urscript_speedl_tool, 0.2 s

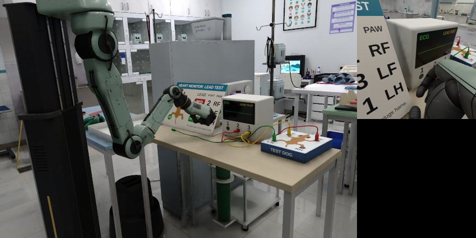R 119 356 1336, 16 86 49, 96 -3 -28, 10, tips 22 36 129, 23 77 131, 7 52 90, -13 49 80. Base. Camera 436, -1 24 97, 100 6 0

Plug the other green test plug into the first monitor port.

speedl(in_tool([0.061, -0.156, 0.027, 0.37, 0.00, -0.57]), a=5)
rq_move(234)
set_thumb([0.000, 0.000, 0.000])
set_index([0.000, 0.000, 0.000])
set_middle([0.000, 0.000, 0.000])
set_ring([0.000, 0.000, 0.000])
set_base([0.000, 0.000, 0.00])
